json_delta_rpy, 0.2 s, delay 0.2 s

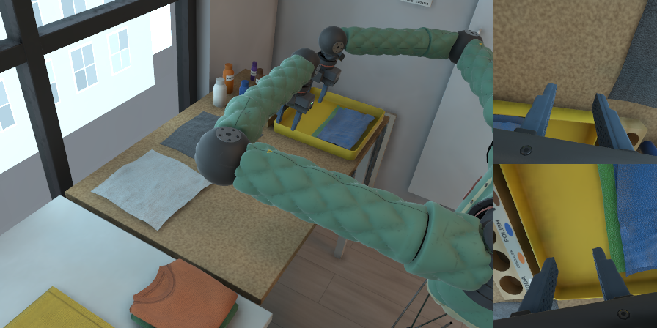R 704 -374 896, 14 0 -99, -99 -1 -14, 41. L 701 -164 897, 14 0 -99, 99 1 14, 42. Base. Camera 225 941 1661, 38 -69 -62, -85 -52 6

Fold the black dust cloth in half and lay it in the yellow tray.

{"right": {"position": {"x": 29.0, "y": 22.6, "z": -0.8}, "rotation": {"roll": 0.2, "pitch": 1.1, "yaw": 0.0}}, "left": {"position": {"x": 28.4, "y": 22.1, "z": -0.7}, "rotation": {"roll": 0.2, "pitch": 1.1, "yaw": 0.0}}}
